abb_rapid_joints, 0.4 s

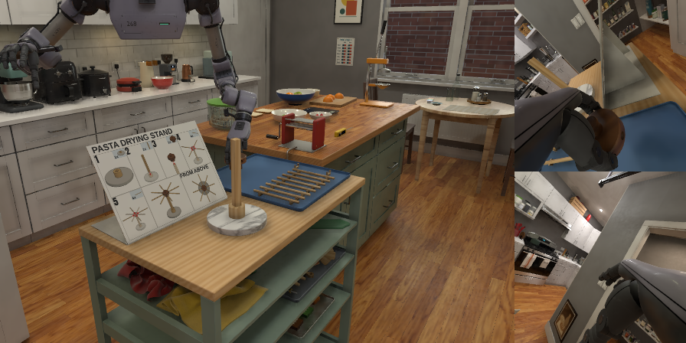R joints -22 48 135 -7 -40 60, 469 -345 450, 62 9 -78, 79 -9 61, 96, tips 15 -12 123, 26 105 124, 5 106 125, -16 106 122, -40 102 103. L joints -22 14 112 30 -56 -29, 339 279 116, 0 0 -100, -87 48 0, 73, tips 14 -6 125, 25 -94 126, 5 -93 125, -11 -40 59, -27 -38 54. Torso joints 759. Base. Camera 1795 48 592, -92 20 -34, 21 98 0
T_ROB_R: MoveAbsJ [-21.9,47.8,135.1,-6.8,-39.5,60.1], vmax, fine, tool0;
T_ROB_R: g_MoveTo 96.0;
T_ROB_R: Set_thumb [15.0,-12.1,123.1];
T_ROB_R: Set_index [25.9,105.4,124.4];
T_ROB_R: Set_middle [5.0,106.3,125.3];
T_ROB_R: Set_ring [-16.1,106.2,121.7];
T_ROB_R: Set_little [-39.7,102.0,103.2];
T_ROB_L: MoveAbsJ [-22.1,13.7,112.5,29.6,-56.4,-29.0], vmax, fine, tool0;
T_ROB_L: g_MoveTo 72.9;
T_ROB_L: Set_thumb [14.5,-5.9,124.5];
T_ROB_L: Set_index [24.8,-94.2,125.6];
T_ROB_L: Set_middle [5.0,-93.5,125.4];
T_ROB_L: Set_ring [-11.5,-40.1,59.0];
T_ROB_L: Set_little [-27.2,-38.0,54.0];
Set_torso [758.6];
Set_base [0.0,0.0,0.0];

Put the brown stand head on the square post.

T_ROB_R: MoveAbsJ [-21.9,47.8,135.1,-6.9,-39.6,60.1], vmax, fine, tool0;
T_ROB_R: Set_thumb [15.0,-12.0,123.1];
T_ROB_R: Set_ring [-16.1,106.2,121.8];
T_ROB_L: MoveAbsJ [-16.6,15.0,120.1,27.2,-67.7,-20.5], vmax, fine, tool0;
T_ROB_L: g_MoveTo 57.9;
T_ROB_L: Set_thumb [16.6,-34.0,121.5];
T_ROB_L: Set_index [23.8,-76.4,126.5];
T_ROB_L: Set_middle [5.0,-80.1,124.4];
T_ROB_L: Set_ring [-11.4,-41.0,57.0];
T_ROB_L: Set_little [-27.4,-39.6,51.3];
Set_base [0.1,0.2,0.0];
